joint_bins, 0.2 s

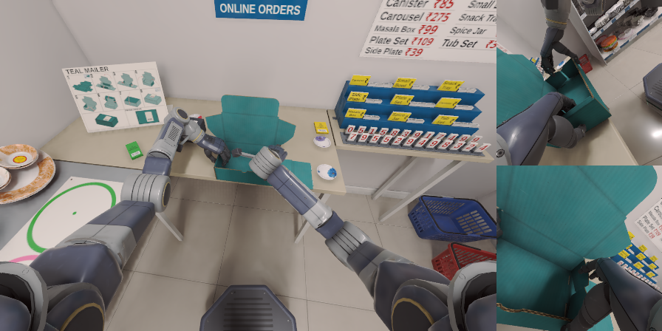R joints 11 37 -54 88 -13 -89 62, 569 -88 921, 17 -7 -98, 91 -36 19, 96, tips 14 -15 120, 21 98 126, 3 113 122, -12 101 122, -28 100 105. L joints 7 65 -13 21 53 -93 -100, 610 125 888, 0 -8 -100, 13 99 -8, 9, tips 16 -43 121, 22 -67 125, 5 -67 125, -12 -67 121, -27 -67 109. Torso joints 613. Base. Head 0 50. Camera 106 0 1471, 64 0 -77, 0 -100 0

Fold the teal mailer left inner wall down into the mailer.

128 128 128 128 128 128 128 240 128 128 128 128 128 128 128 128 128 128 128 128 128 128 128 127 128 128 123 128 131 123 1 128 128 128 128 128 128 128 128 128 128 128 128 129 129 127 128 128 128 128 128 128
